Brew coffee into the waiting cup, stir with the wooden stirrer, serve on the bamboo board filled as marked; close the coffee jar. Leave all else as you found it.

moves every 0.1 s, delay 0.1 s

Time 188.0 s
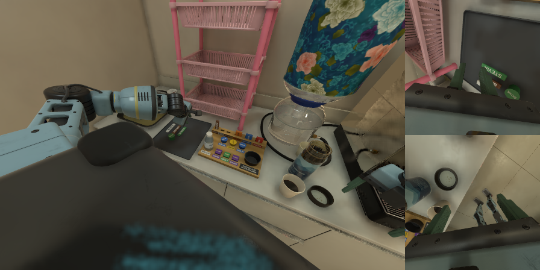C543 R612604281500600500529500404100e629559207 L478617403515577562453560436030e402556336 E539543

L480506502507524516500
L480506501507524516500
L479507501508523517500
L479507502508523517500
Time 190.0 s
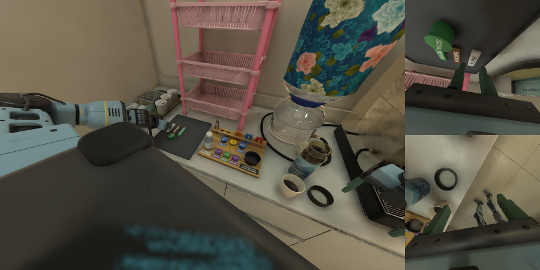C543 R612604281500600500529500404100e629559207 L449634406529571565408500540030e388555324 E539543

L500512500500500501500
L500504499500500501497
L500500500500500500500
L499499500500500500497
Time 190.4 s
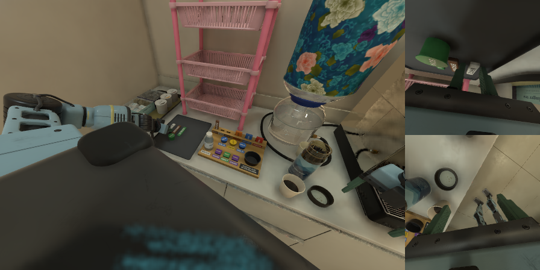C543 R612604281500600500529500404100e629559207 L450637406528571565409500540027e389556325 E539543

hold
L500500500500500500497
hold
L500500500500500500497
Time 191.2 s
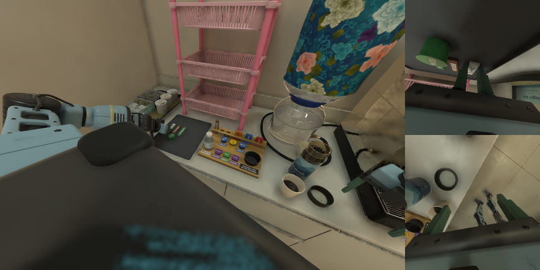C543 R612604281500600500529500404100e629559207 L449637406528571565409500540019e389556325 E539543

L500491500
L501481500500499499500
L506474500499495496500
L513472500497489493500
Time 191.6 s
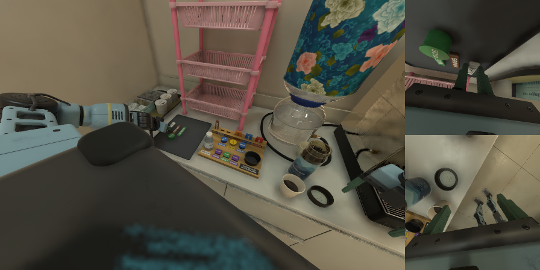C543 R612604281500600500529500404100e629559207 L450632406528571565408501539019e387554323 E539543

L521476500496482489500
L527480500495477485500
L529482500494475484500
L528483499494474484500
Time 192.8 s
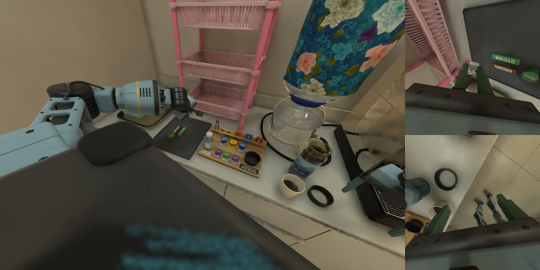C543 R612604281500600500529500404100e629559207 L485607404507576564446557438019e412555342 E539543

L529485498495475484500e530495514
L529486498495475483500
L529486498494475483500
L529486497494475484500
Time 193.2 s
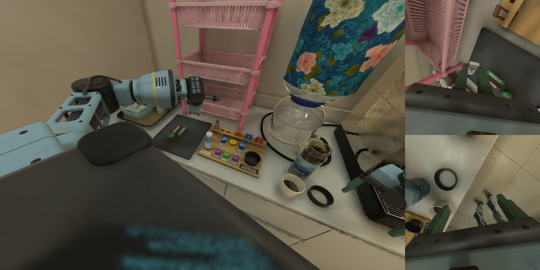C543 R612604281500600500529500404100e629559207 L498600403503581559489559420019e425553347 E539543

L530487497494474484500
L530487498495474483500
L530487498495475483500
L530488497494475484500e529496504
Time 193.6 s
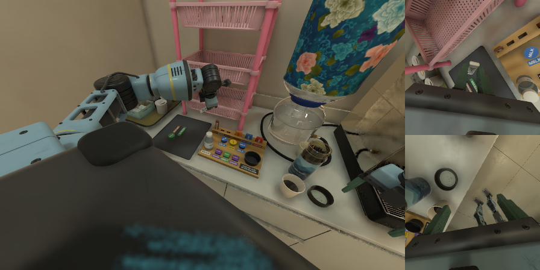C543 R612604281500600500529500404100e629559207 L511594402502585552536548420019e439553350 E539543

L530488497494475484500e529495503
L529489498495475483500
L526493498495475483500
L523501498495476485500
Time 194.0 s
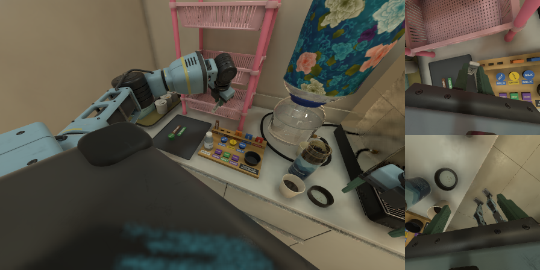C543 R612604281500600500529500404100e629559207 L525589400506590544577524441019e451552351 E539543

R500500500 L520514498496483489500
L516526499498491494500
L508537500
L503541499500500499500
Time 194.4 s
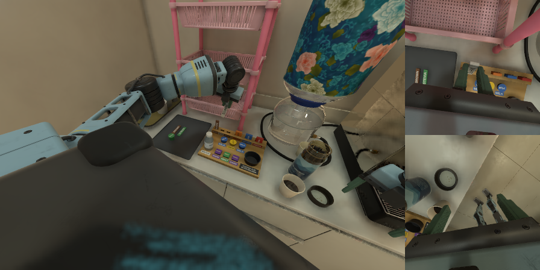C543 R612604281500600500529500404100e629559207 L532599400508591541588513455019e456558351 E539543

L500538500e497514498
L499531500
L499517500
hold
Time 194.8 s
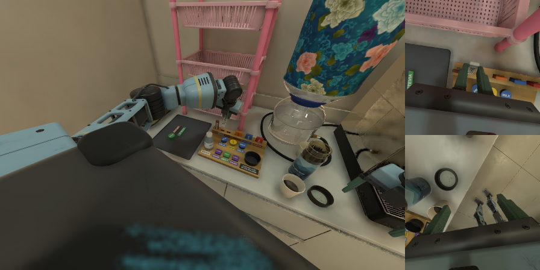C543 R612604281500600500529500404100e629559207 L532613400509591541588512454019e456563350 E539543

hold
hold
L501501500
L501502499501500501500
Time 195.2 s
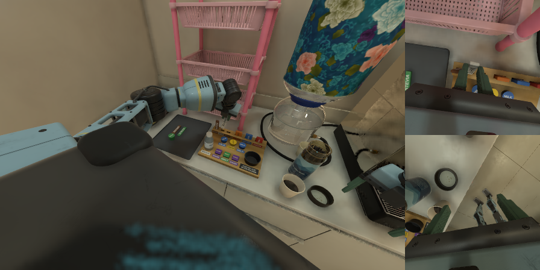C543 R612604281500600500529500404100e629559207 L533613400509591541588512454019e456563350 E539543

L501505499
L501508500
L500508500
L501505500
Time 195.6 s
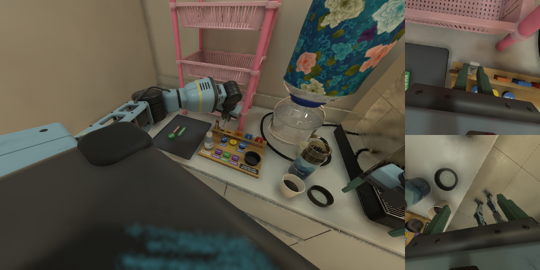C543 R612604281500600500529500404100e629559207 L533615400508590542588513454019e457565350 E539543

L503502501
L505501501
L503502500
L500502499501500499500
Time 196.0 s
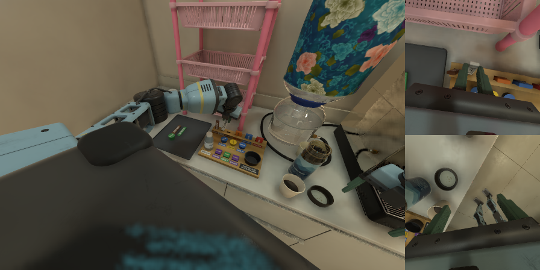C543 R612604281500600500529500404100e629559207 L534616400508590542588514455019e458565350 E539543

L496503497505500494500
L492502494510500488500
L491503493512500486500
L492504493512500486500
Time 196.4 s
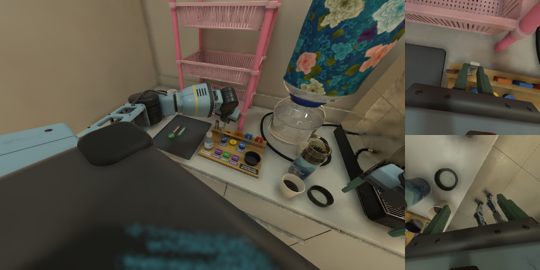C543 R612604281500600500529500404100e629559207 L532617398518584551589508456019e446568349 E538543

L494506494511500488500
L496508495509500490500
L498508497
L499508499e498500500
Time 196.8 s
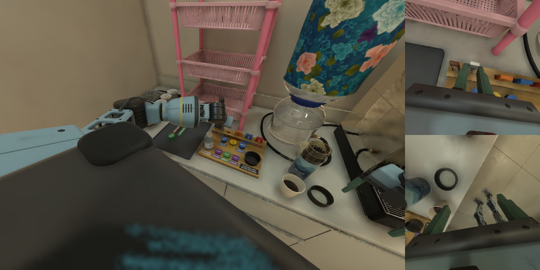C543 R612604281500600500529500404100e629559207 L529621396531571563590500457019e438573347 E539543

L501505500500501500500
hold
L500499500500500500500
hold
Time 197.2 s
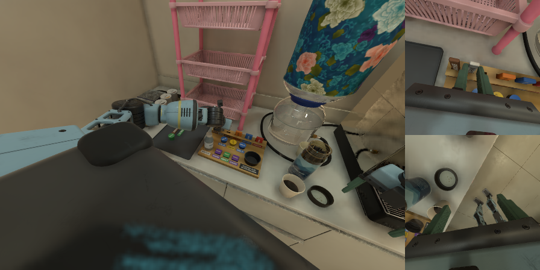C543 R612604281500600500529500404100e629559207 L529622396531571563590500456019e437572348 E539543

L500500500500500500507
hold
L500500500
hold
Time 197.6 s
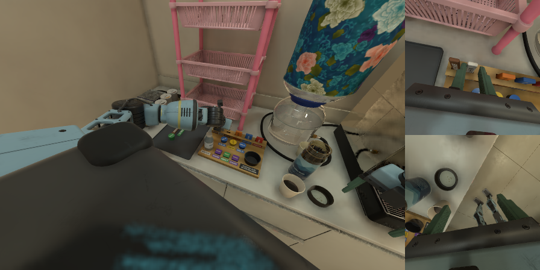C543 R612604281500600500529500404100e629559207 L529622396531571563590500456026e437572348 E539543

L500497500
L500485500
L499474500
L494474501502504504500
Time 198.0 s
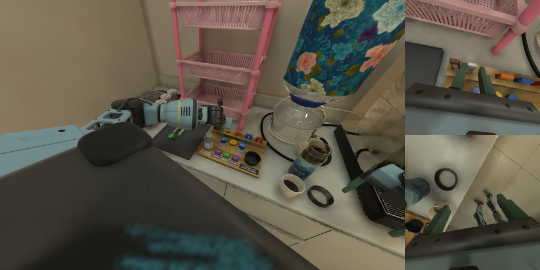C543 R612604281500600500529500404100e629559207 L529615396531571563590499456026e437570348 E539543

L489482502504510509500
L484492503506515514500
L479499504508519518500
L478503503509521519500
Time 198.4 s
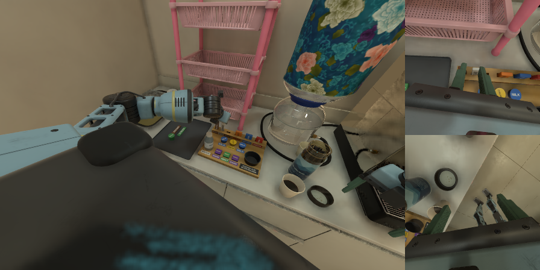C543 R612604281500600500529500404100e629559207 L522611397531571563576521439026e430565348 E539543

L478504503509521519500
L478504503508521519500
L477504503508521519500
L477504504509521519500e482490494
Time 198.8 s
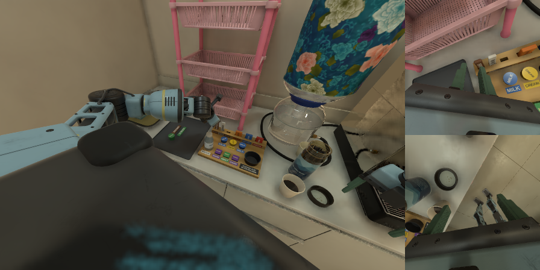C543 R612604281500600500529500404100e629559207 L512612398530572563543548424026e422562346 E539543

L476505504509521519500e482490494
L475505504508521519500
L474508503508521519500
L474505504509521518500
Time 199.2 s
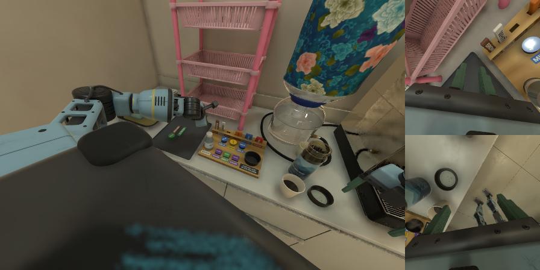C543 R612604281500600500529500404100e629559207 L503615400530572563507564424026e414559343 E539543

L473506504508520519505
L474507503508521519500
L477506503509521519500
L479506503509521519500
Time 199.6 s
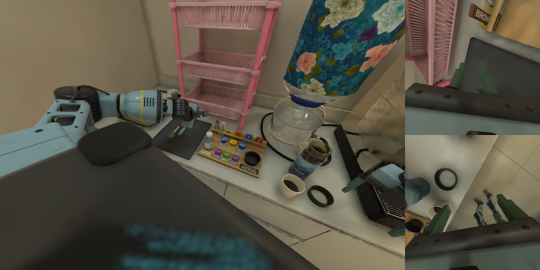C543 R612604281500600500529500404100e629559207 L491618401530572563465570437031e406557338 E539543

L481505503509521519500
L481506503509521519500
L480506503508521519500
L479506503508521519500
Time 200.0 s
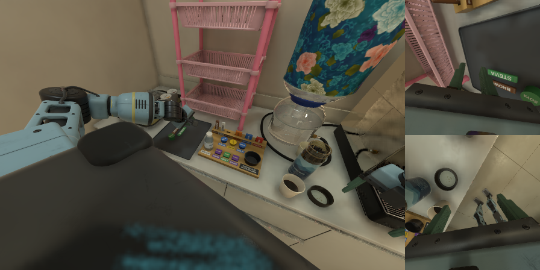C543 R612604281500600500529500404100e629559207 L483620403529571564429561464031e401556335 E539543

L480506503509521519500
L479507503509521519500
L479507503508521519500
L478507503508521519500
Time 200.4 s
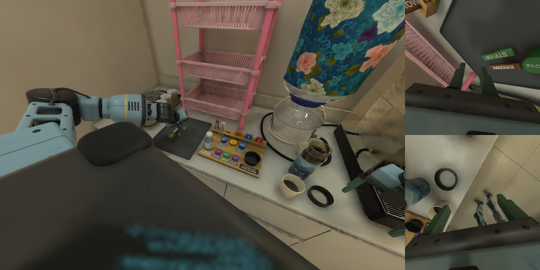C543 R612604281500600500529500404100e629559207 L473623404529571564408539498031e396556331 E539543

L478508503509521518500
L479508503508520518500
L481506503507518516500
L486504502506513512500
